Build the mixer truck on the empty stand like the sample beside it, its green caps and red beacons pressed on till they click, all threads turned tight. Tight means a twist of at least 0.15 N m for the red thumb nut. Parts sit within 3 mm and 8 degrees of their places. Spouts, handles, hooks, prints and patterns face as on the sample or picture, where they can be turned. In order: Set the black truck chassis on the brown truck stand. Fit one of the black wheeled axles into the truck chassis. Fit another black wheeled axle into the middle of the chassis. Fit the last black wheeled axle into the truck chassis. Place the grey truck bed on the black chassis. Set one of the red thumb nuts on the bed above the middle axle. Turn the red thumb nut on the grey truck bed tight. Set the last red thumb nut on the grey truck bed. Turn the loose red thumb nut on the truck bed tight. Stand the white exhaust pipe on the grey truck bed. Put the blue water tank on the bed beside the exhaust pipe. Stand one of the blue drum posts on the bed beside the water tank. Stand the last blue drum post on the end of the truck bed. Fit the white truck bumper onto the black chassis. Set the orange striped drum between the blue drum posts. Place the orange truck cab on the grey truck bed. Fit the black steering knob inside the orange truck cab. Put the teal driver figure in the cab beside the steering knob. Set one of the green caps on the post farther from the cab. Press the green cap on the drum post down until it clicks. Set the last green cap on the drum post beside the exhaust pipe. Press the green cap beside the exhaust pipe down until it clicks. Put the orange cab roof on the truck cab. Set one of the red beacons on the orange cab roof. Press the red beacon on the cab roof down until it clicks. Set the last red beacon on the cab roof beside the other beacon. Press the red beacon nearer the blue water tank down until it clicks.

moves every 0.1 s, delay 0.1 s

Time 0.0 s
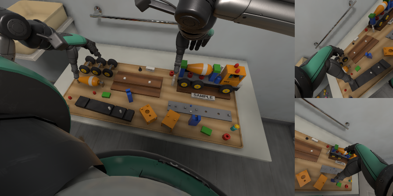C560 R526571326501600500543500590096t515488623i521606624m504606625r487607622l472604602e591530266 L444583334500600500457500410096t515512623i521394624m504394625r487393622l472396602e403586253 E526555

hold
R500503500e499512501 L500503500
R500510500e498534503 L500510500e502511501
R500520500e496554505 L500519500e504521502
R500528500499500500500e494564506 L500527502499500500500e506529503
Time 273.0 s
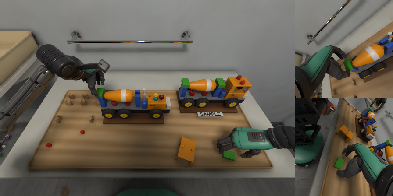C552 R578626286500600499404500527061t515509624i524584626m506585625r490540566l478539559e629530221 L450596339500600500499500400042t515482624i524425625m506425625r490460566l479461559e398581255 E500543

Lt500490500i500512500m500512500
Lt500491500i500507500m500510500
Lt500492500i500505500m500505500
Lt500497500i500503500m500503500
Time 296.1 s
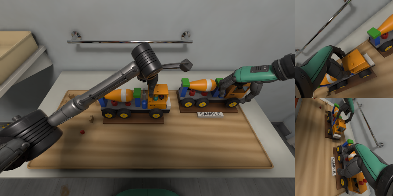C552 R575590322501600501415501552050t515514624i523579625m506580626r490540566l479539560e628536235 L502596339500600499501499400050t515487624i524422625m507422625r490458556l478458551e430578280 E500543

L499506499501502498500
L500505500
L499506500e496499499
L500506500
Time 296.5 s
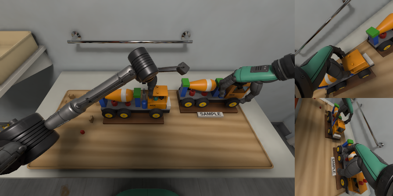C552 R575590322501600501415501552050t515514624i523579625m506580626r490540566l479539560e629536235 L502598339502600501498501400050t515487624i524422626m507422625r490458556l478458551e428579279 E500543

L500506500
L500507500
L500508500
hold
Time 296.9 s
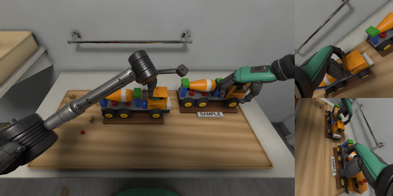C552 R575590322501600501415501552050t515514624i523579625m506580626r490540566l479539560e628536235 L502600340502600501498501400050t515487624i524422625m507422625r490458556l478458551e428579279 E500543

L500505499
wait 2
L500502499t501483498i499509499m500508499
L500501499t500497500i500502500m500501500
L500501500t500501500i500499500m500499500
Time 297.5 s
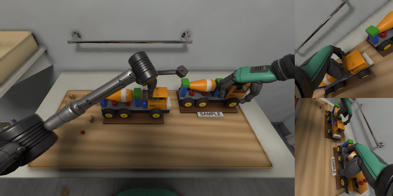C552 R575590322501600501415501552050t515514624i523579625m506580626r490540566l479539560e628536235 L502600340502600501499501400051t515487624i524422626m507422625r490458556l478458551e428579279 E500543

Lt500501500i500499500m500499500
Lt500502500i500498500m500498500
Lt500502500i500497500m500498500
Lt500506500i500492500m500493500r500501502l500501501
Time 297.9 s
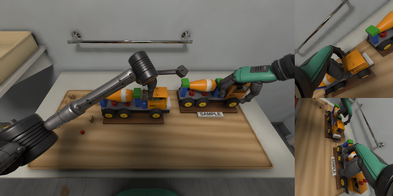C552 R575590322501600501415501552050t515514624i523579625m506580626r490540566l479539560e628536235 L502601339502600500498500400056t515490624i524419626m507419625r490458556l478458551e428579279 E500543

L500498499m500492500r500501504l501503503
L500489499m500494500l501502505
L497480499t500496500i500503500m500504500r500501508l501501507
L484475494500501500500t500489500i500509500m500512500
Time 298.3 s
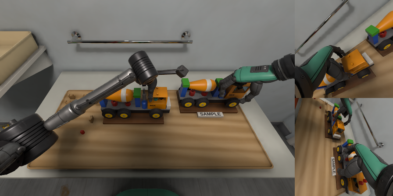C552 R575590322501600501415501552050t515514624i523579625m506580626r490540566l479539560e628536235 L502599339502600500498500400068t515495624i524412626m507412625r490459559l479461554e428579279 E500543

L468476488t500488500i500511500m500512500
L454484482500502500500t500489500i500511500m500512500l500500501
L447493479500502500500t500490500i500505500m500505500e451498476
L445500478500503501500t500497500i500506500m500505500e447496469
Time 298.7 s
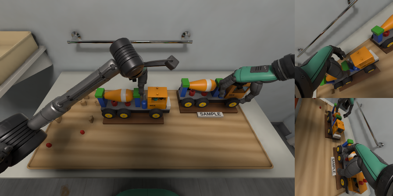C552 R575590322501600501415501552050t515514624i523579625m506580626r490540566l479539560e628536235 L491590335502600501497501400045t515484625i524423626m507425625r490460566l479461559e419578277 E500543

L445502478499503501500t500497500i500504500e447492464
L445502478499503501500i500503499e448487458
L445502478499503501500t501489498i499506499m499506499r500500499l500500499e448479453
L445502478t500498500i500502500m500501500r500500501l501500500e448469449
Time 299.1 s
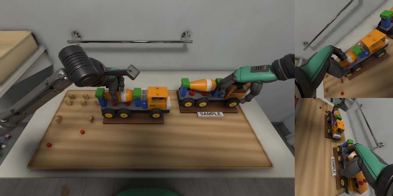C552 R575590322501600501415501552050t515514624i523579625m506580626r490540566l479539560e628536235 L467591325502600501492501400033t515478625i524430625m507430625r490460566l479461559e392572257 E500543

L446502478499503500500i500500501m500499500e451457446
L454502481499503500500i500498500r500500501l500500501e459450450
L462501485e469443458
L466502487500502501500e477428464
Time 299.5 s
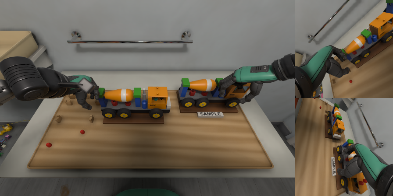C552 R575590322501600501415501552050t515514624i523579625m506580626r490540566l479539560e629536235 L447591316502600500488500401031t515476625i524431625m506430625r490460566l479461560e376553237 E500543

L469502487500502501500e486408470
L470501487499503501500e498404475
L469500487e508422476
L465501486500502500500
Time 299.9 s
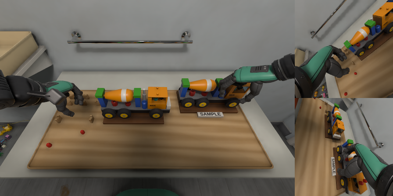C552 R575590322501600501415501552050t515514624i523579625m506580626r490540566l479539560e629536235 L436592312500600500485500401031t515477625i523430625m506430625r490460566l478461560e373526229 E500543

L458502483500502500500
L450503480499503500500
L447506478499503500500
L448512479500503500500e521468488
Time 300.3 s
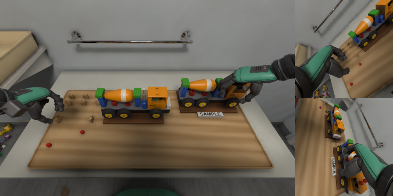C552 R575590322501600501415501552050t515514624i523579625m506580626r490540566l479539560e628536235 L417593304500600500482500402031t515477625i523430625m506430625r490460566l478461560e383496216 E500543

L455524482e504495494
L464537487501502500500e489519498
L477548491500503500500e478538501
L487553495
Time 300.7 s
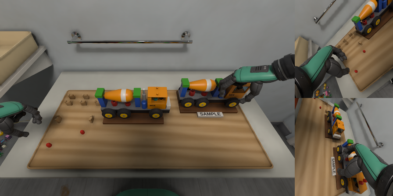C552 R575590322501600501415501552050t515514624i523579625m506580626r490540566l479539560e628536235 L399604297500600501479501402032t515477625i523430625m506430625r490460566l478461560e381500214 E500543

L496551499500502501500
L500545500
L502533501
L501521501
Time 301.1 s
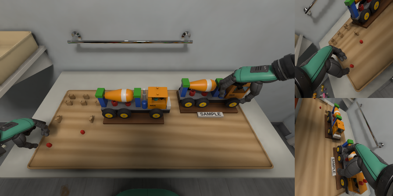C552 R575590322501600501415501552050t515514624i523579625m506580626r490540566l479539560e629536235 L398624296500600500477500403032t515477625i523430625m506430625r490460566l478461560e374519215 E500543

L500509501
hold
hold
hold
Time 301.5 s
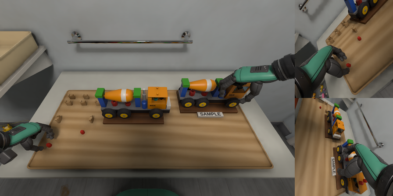C552 R575590322501600501415501552050t515514624i523579625m506580626r490540566l479539560e628536235 L398628296500600500477500403032t515477625i523430625m506430625r490460566l478461560e374522215 E500543

hold
L499507500
L498513499500500501500t500496500i500502500m500503500
L498515499t500494500i500504500m500505500
L500512500t500494500m500505500
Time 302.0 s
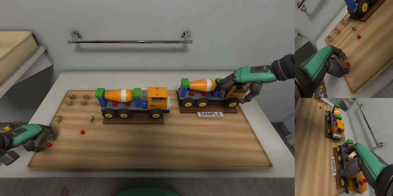C552 R575590322501600501415501552050t515514624i523579625m506580626r490540566l479539560e629536235 L397632296499600500477500403027t515474625i523432625m506432625r490460566l478461560e373525216 E500543

L500507500t500494500i500504500m500505500
Lt500495500i500504500m500505500
Lt500495500i500504500m500505500
Lt500495500i500504500m500505500
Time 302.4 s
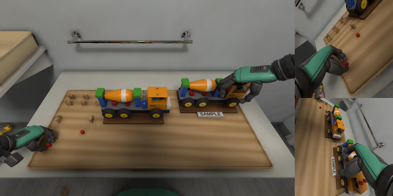C552 R575590322501600501415501552050t515514624i523579625m506580626r490540566l479539560e628536235 L397634296499600500477500403016t515468625i523436625m506438625r490460566l478461560e373526216 E500543

Lt500495500i500504500m500505500
Lt500495500i500504500m500505500
Lt500498499i500499500m500501499
Lt501490497i499503499m500503498r500500499l501500499
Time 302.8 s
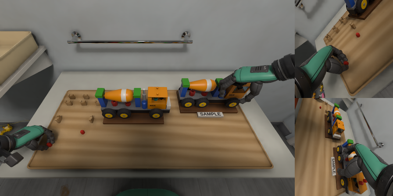C552 R575590322501600501415501552050t515514624i523579625m506580626r490540566l479539560e628536235 L397633296499600500477500403009t515465625i524439626m507442626r490460566l478461560e373526216 E500543

Lt502482493i499507497m499507496r500500497l501500497
Lt502481493i499510497m499509496
Lr500500497l501500497
Li498511497r500500497l501500497
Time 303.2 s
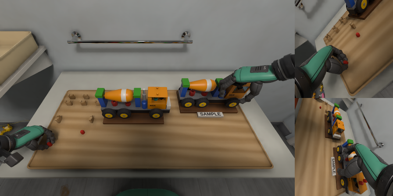C552 R575590322501600501415501552050t515514624i523579625m506580626r490540566l479539560e629536235 L397634296499600500477500403006t515462624i524439625m506443625r490460564l479461557e373526216 E500543

Li497511496r500500497e500504496
Lt502483494r500500497l500500498
L500497500t502482493i497512496r500500497l500500498
L500488499500500500500l500500498
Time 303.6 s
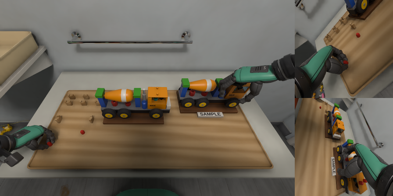C552 R575590322501600501415501552050t515514624i523579625m506580626r490540566l479539560e629536235 L397633296499600500477500403005t515462624i524439625m506444624r490460560l479461554e373527215 E500543

L500475500r500499497l500499498
L499460500t502481492i498513495m500507497e507472488
L500449499e511462485
L501443500e515456486
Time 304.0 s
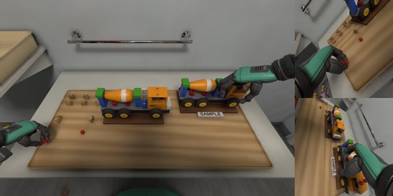C552 R575590321501600500415501552050t515514624i523579625m506580626r490540566l479539560e629536235 L397618296499600501477500403004t515461624i525439625m506445624r491459557l479460552e375516210 E500543

L504442501t502482493r499499499l500499499e517459487
L512445505
L523450509
L535462514t503483493i496514495m500505498r500498499
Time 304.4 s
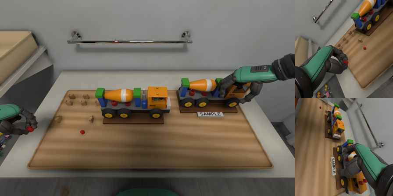C552 R575590322501600501415501552050t515514624i523579625m506580626r490540566l479539560e628536235 L402596298498600501477500403003t514461623i525439625m506446624r490459556l478459551e381504205 E500543

L544474518
L551486522
L553493523
L554496523
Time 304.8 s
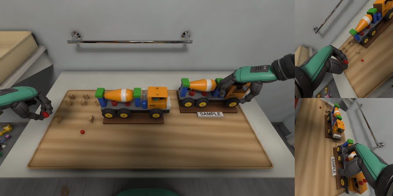C552 R575590322501600501415501552050t515514624i523579625m506580626r490540566l479539560e628536235 L418589305499600500477500403003t515461624i524438626m506447624r490457556l478459551e378507210 E500543

L554497522
L554496523i498515494m500502498
L554497523
L554497523501501500500e522583562
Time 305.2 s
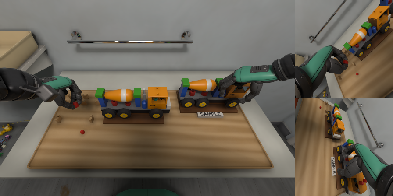C552 R575590322501600501415501552050t515514624i523579625m506580626r490540566l479539560e629536235 L443588315499600500477500403003t515461623i525438625m506447623r490457556l478459551e373542235 E500543

L555497522
L556496522
L557497521
L557497521
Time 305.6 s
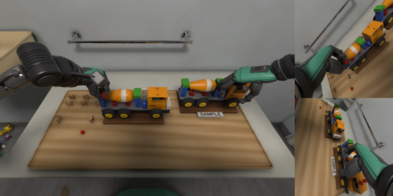C552 R575590322501600501415501552050t515514624i523579625m506580626r490540566l479539560e628536235 L465587325499600500476500403003t515460623i525439625m506446623r490457556l478459551e389564260 E500543

L556497521i496516494m500503499
L555497522
L555497522
L555498521500501499500e548499532
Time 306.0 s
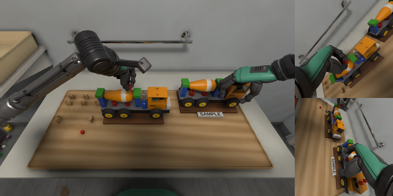C552 R575590322501600501415501552050t515514624i523579625m506580626r490540566l479539560e628536235 L487586334499600500476499403003t515460623i524438625m506446623r490457556l478459551e410570277 E500543

L553501520
L547507519
L538512515501500499500
L522516509m500502500
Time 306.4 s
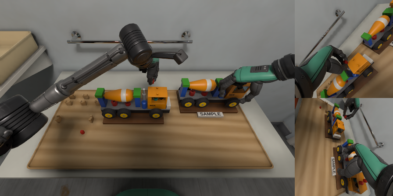C552 R575590322501600500415501552050t515514624i523579625m506580626r490540566l479539560e628536235 L506588342499600499476499403003t515460623i524438625m506446623r490457556l478459551e427569286 E500543

L509516503
L501511500
hold
hold
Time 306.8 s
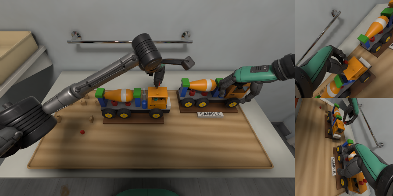C552 R575590322501600501415501552050t515514624i523579625m506580626r490540566l479539560e629536235 L508593343500600500476500403003t514460623i524438625m505446624r490457556l478459551e429570285 E500543

hold
hold
L499502499502500497500t504484494i496517493
L498505498504500495500
L497506498504500495500
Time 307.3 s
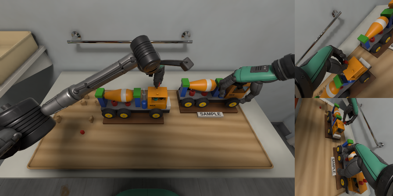C552 R575590322501600501415501552050t515514624i523579625m506580626r490540566l479539560e628536235 L508594342502600502476502403003t515461623i523438625m505447624r490457556l478459551e428571285 E500543

L498505499i498515494m501501499
L499505500
L500505500t502483493i498517493m501499500
L500506500
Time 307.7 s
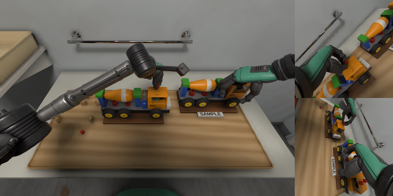C552 R575590322501600501415501552050t515514624i523579625m506580626r490540566l479539560e628536235 L508596342505600505476506403003t516461624i524438625m506447623r490457556l478459551e425573282 E500543

L500505499
L500505499
Lt502484494i497516494
L500503500
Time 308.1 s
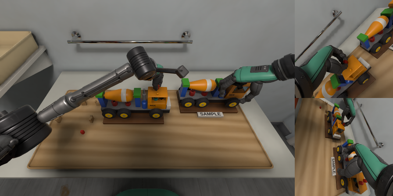C552 R575590322501600501415501552050t515514624i523579625m506580626r490540566l479539560e629536235 L508597342505600505476506403003t515460623i524438625m506447624r490457556l478459551e425574282 E500543

L500500500
Lt502485494i496518493
hold
L500500500
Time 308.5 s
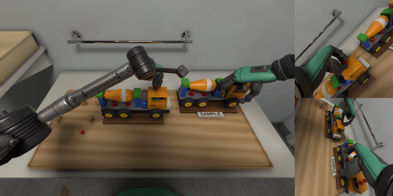C552 R575590322501600501415501552050t515514624i523579625m506580626r490540566l479539560e628536235 L508597342505600505476506403003t515460623i525438625m506446624r490457556l478459551e425574282 E500543

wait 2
Lt501490496i497512496
Lt500498499i499503499
Lt500501500i500499500m500499500
Lt500501500i500498500m500498500
Lt500502500i500498500m500497500
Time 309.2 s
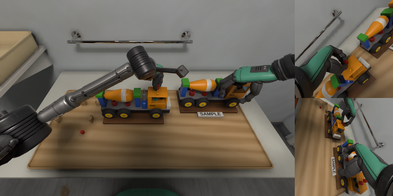C552 R575590322501600501415501552050t515514624i523579625m506580626r490540566l479539560e629536235 L508597342505600505476506403005t515462623i525436625m506446624r490457556l478459551e425574282 E500543

Lt500502500i500498500m500496501
Lt500508501i499496500m500491501r500501502l500501502
Lt500510501m500489502r500503503l501503503
Lt500512501i499499500m500490501r500501505l500502505
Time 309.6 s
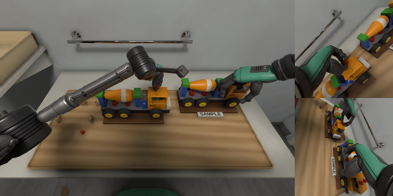C552 R575590322501600501415501552050t515514624i523579625m506580626r490540566l479539560e629536235 L508597342505600505476506403013t515464623i525433626m506440624r490458557l478459552e425574282 E500543

Lt500510501i499502500m500497501r500501503
Lt500508501i499503500r500499505l500500502
Lt500506501m500502500r500501505l501500502
hold
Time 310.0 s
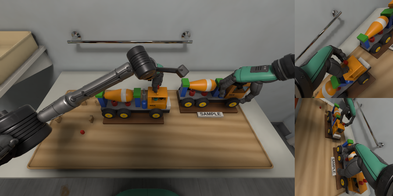C552 R575590322501600501415501552050t515514624i523579625m506580626r490540566l479539560e628536235 L508597342505600505476506403024t515473624i524434626m506434626r490459562l478461556e425574282 E500543

Lt499504501r500500502
L500499500r500500501l500500502
L500494500t499503501
L499488500500500501500
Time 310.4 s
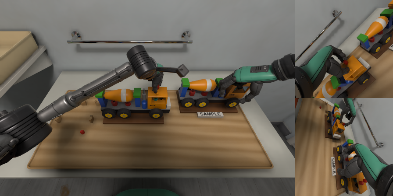C552 R575590322501600500415501552050t515514624i523579625m506580626r490540566l479539560e628536235 L508596342505600504476505403026t515476625i523435626m506435625r490460566l479461559e425574282 E500543

L497485501497499504500t500497500
L496486502495499505500t500495499
hold
L499497500499500502500
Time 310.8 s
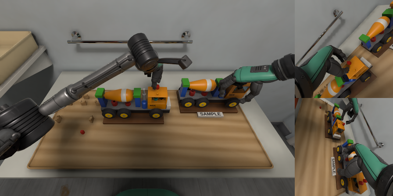C552 R575590322501600501415501552050t515514624i523579625m506580626r490540566l479539560e628536235 L507591343500600500476500403023t515473624i523435626m506435625r490460566l479461559e427571285 E500543

hold
Lt500497500i500504500m500504500
Lt500496500i500505500m500505500
Li500506500m500505500
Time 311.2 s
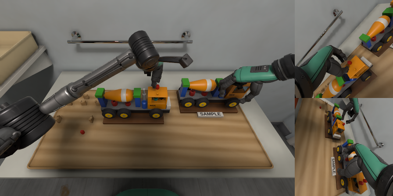C552 R575590322501600501415501552050t515514624i523579625m506580626r490540566l479539560e628536235 L507591342499600500477500403017t515470624i524437626m506438625r490460566l479461559e427570285 E500543

Lt500496500i500506500m500505500
Lt500496500i500506500m500505500
L500500500t500496500i500506500m500505500
Lt500496500i500506500m500505500
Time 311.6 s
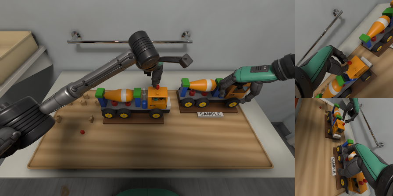C552 R575590322501600501415501552050t515514624i523579625m506580626r490540566l479539560e628536235 L507591342499600500477500403008t515466624i524444626m506443625r490460566l479461559e427570285 E500543

Lt500496500i500505500m500505500
Lt500496500m500504499
Lt500496500i500502499m500503500
L500500500t500496500
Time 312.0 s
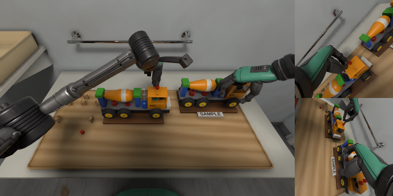C552 R575590322501600501415501552050t515514624i523579625m506580626r490540566l479539560e628536235 L507591342499600500477500403000t515461624i524449626m506449625r490460566l479461559e427570285 E500543

L500503500t500499500i500501500m501500500
L500506500t501492497i499505499m500504498r500500499l500500499
L500508500t502482492i497510496m499509495r500500497l501499498
L500509500t503475488i496513494m498512493l501499497
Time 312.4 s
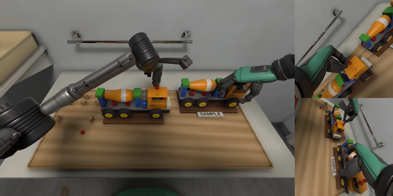C552 R575590322501600501415501552050t515514624i523579625m506580626r490540566l479539560e628536235 L507592343500600500477500403000t515459624i524451625m507450625r490460565l478461559e427571285 E500543

L500511500t502484494i498507497m499507496r500500497
L500512499t501494498i500502499m499502499r500500497l501500498
L499513499t500500499i501499500m498499500r500500497l500500498
L499514499r500500497l500500498
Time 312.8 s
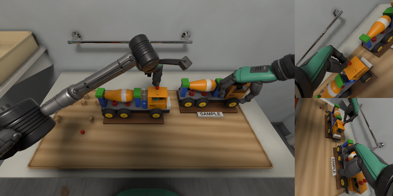C552 R575590322501600501415501552050t515514624i523579625m506580626r490540566l479539560e629537235 L507593344500600502477502403000t515458624i524452625m506451625r490460561l479460555e427571285 E500543

Lr500499498l500499498
Ll500499499
Lr499499500l500499500
Ll500500501
Li501498501m500501500r500500501
L499509498r500500501
L499502498t500498499
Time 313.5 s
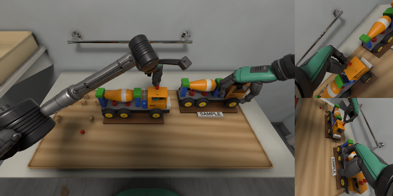C552 R575590322501600501415501552050t515514624i523579625m506580626r490540566l479539560e629537235 L507593344501600502477502403000t515460623i523452624m506450624r490459560l478459554e427571285 E500543

L498494498
L496485497499501501500
L483480493500504500500t500501500i500497500m500498500r500500501l500501501
L466482486500507500500t500510501i501489501m501489501r500500502l501501502
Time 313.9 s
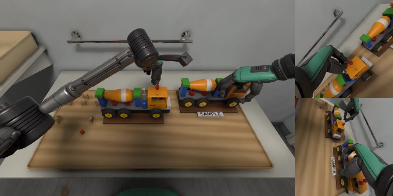C552 R575590321501600500415501552050t515514624i523579625m506580626r490540566l479539560e628536234 L506589342500600500476500403000t515459623i524450625m506451625r490459560l478459554e427570285 E500543

L451489481500509500500t499517501i501481501m501482501r500502503l500501504e451496480
L446495480500510500500t499517501i501482500m500482500r500502503l500501504e445495473
L445499480499511500500t500510501i499489500m500489500r500501503l500501502
L445502479499513501500l501500502
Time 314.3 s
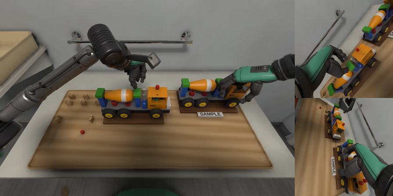C552 R575590322501600501415501552050t515514624i523579625m506580626r490540566l479539560e629536235 L487585335500600501464501407028t514475624i525432626m506433625r490461564l478461559e410569278 E500543

L445501479499514501500i499499500
L445501479500514500500t501499500r500499501
L445502479499514500500
L445503478499515500500
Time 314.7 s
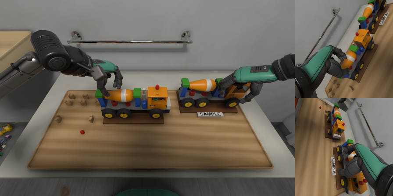C552 R575590322501600501415501552050t515514624i523579625m506580626r490540566l479539560e629536235 L462586325499600500445500417032t515476624i524430626m506430625r490460566l479461560e385561255 E500543

L446503479499515500500
L446503479499514500500
L448510479499514500500
L451519481500514500500
